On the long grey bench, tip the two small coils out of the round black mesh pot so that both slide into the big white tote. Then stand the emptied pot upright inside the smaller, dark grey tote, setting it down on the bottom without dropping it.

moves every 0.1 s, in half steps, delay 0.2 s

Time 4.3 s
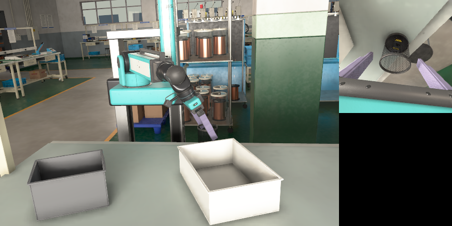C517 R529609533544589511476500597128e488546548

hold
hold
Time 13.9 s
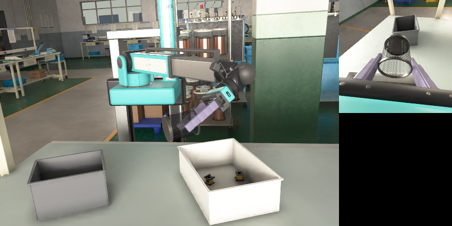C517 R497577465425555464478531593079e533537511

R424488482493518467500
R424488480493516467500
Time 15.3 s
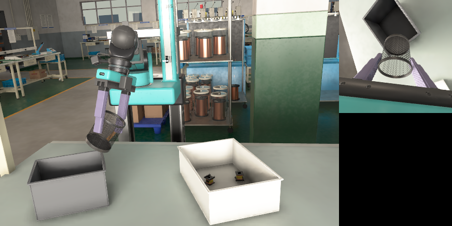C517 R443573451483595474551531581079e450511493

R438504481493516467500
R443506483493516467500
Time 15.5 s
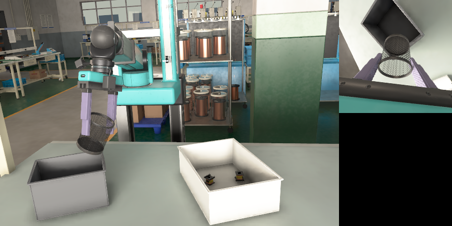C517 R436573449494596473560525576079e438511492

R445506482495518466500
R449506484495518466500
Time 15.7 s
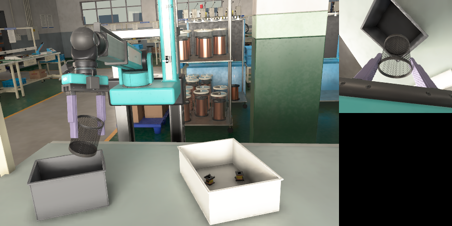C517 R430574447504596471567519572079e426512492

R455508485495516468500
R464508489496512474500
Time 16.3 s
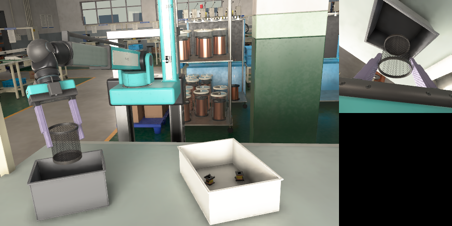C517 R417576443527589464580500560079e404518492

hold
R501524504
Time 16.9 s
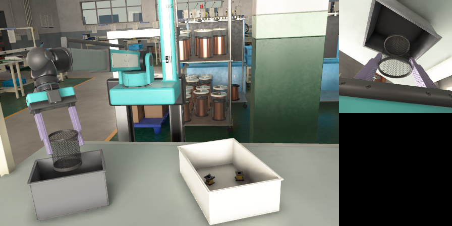C517 R417583443527589464580500560079e404522492

R500578502
R500572500
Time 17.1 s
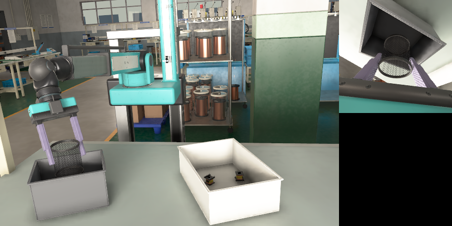C517 R417594443527589464580500560079e404533493

R500562500
R500550500
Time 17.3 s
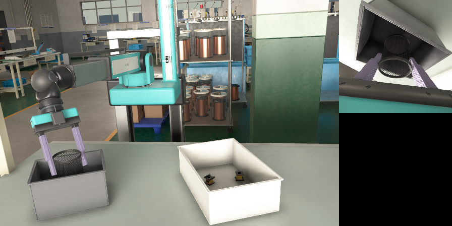C517 R417602443527589464580500560079e405540493

R500540500
R500528502
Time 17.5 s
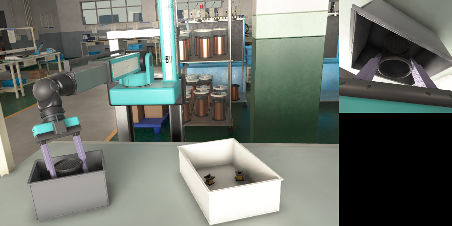C517 R417606443527589464580500560079e405542493

R500518502
R500508500
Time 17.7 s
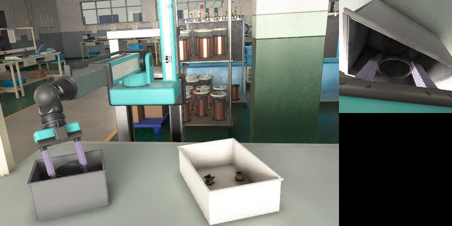C517 R417610443527589464580500560079e405546493

hold
R500504500500500500500
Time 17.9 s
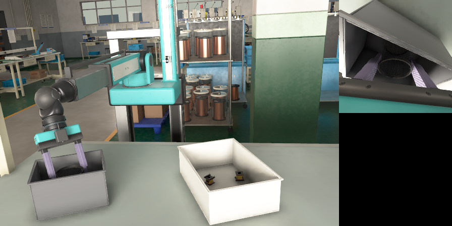C517 R417611443527589464580500560079e405548493

hold
hold
R500500500
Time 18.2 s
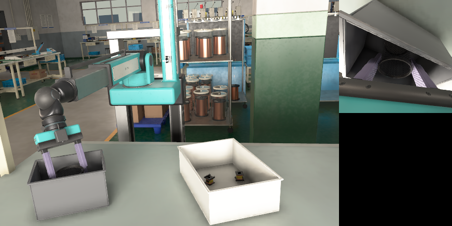C517 R417611443527589464580500560079e404548493

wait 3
R500500500500500500519
hold
hold
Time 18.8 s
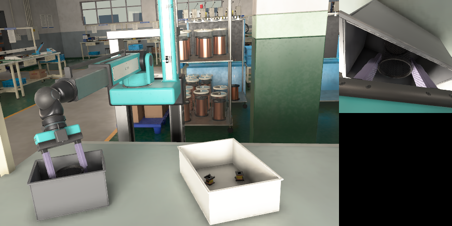C517 R417611443527589464580500560079e404548493

hold
hold
hold
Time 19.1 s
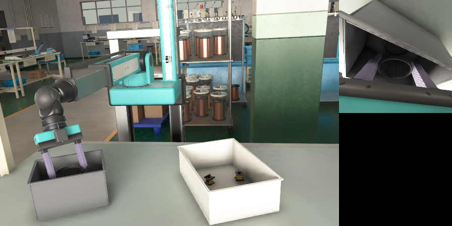C517 R417611443527589464580500560093e404548493

R500494500
R500476500
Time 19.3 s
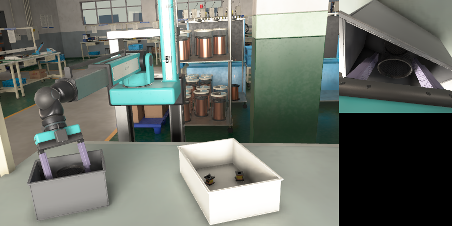C517 R417611443527589464580500560098e404548493

R500454500
R500432500
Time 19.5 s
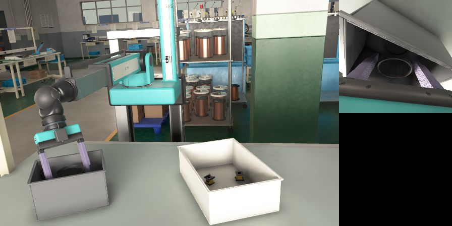C517 R417609443527589464580500560098e404546493

R500418500500502500530
R496406503502506502500
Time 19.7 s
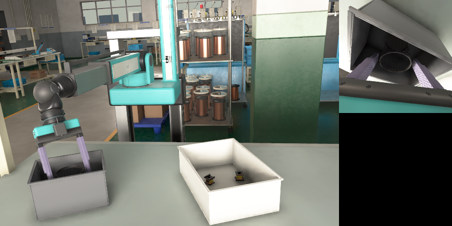C517 R417603444527589464580500560098e404541493

R491408509507512503500
R483418521509522505500
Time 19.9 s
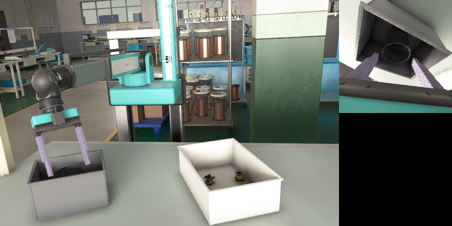C517 R417595444527589463581500559098e405537493

R473436533511526504500
R461456547509524505500
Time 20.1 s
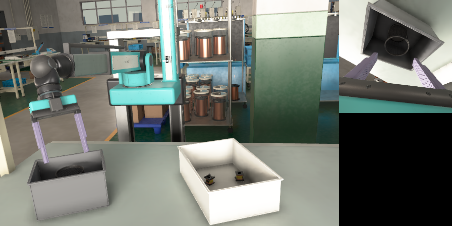C517 R415584446522591465585500552125e406523494

R455474552507518505500
R463490548505510503500
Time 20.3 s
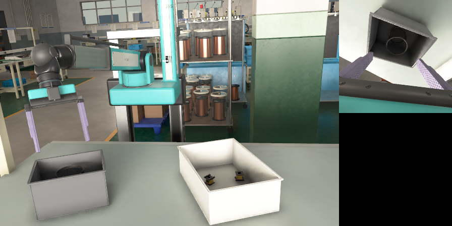C517 R411579450517592466590500544128e405518498

R475496534502504502500
R486500516
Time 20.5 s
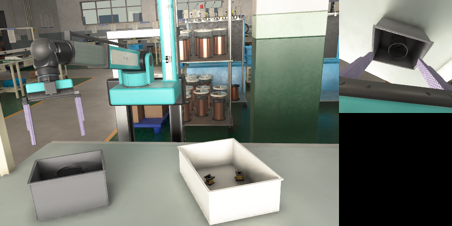C517 R407577455514593467592500540128e404516502

hold
hold
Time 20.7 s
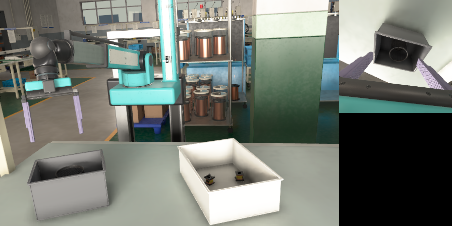C517 R406577458514593467592500540128e403516504

hold
hold
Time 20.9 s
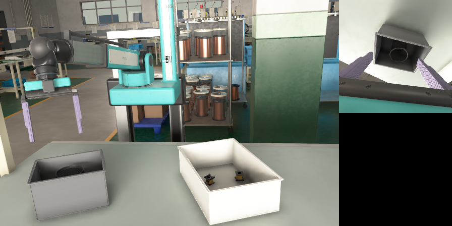C517 R406577458514593467592500540128e403516504

hold
hold
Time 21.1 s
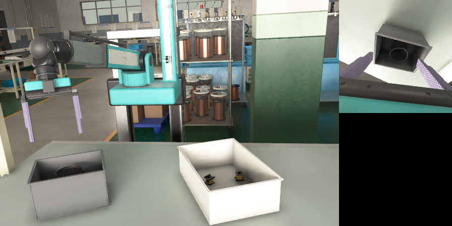C517 R406577458514593467592500540128e403516504

hold
hold
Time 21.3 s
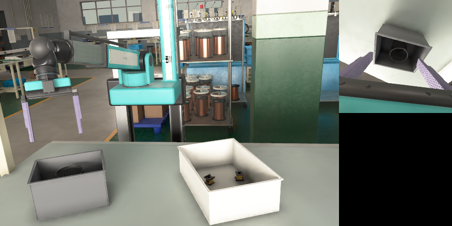C517 R406577458514593467592500540128e403516504

hold
hold
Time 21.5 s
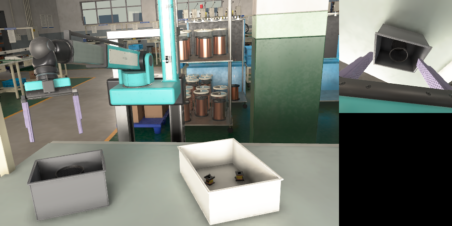C517 R406577458514593467592500540128e403516504

hold
hold
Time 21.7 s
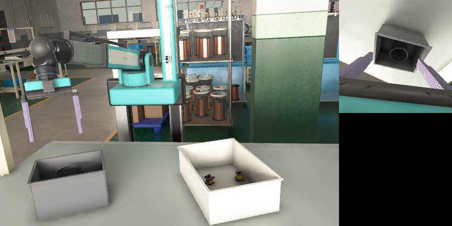C517 R406577458514593467592500540128e403516504

done
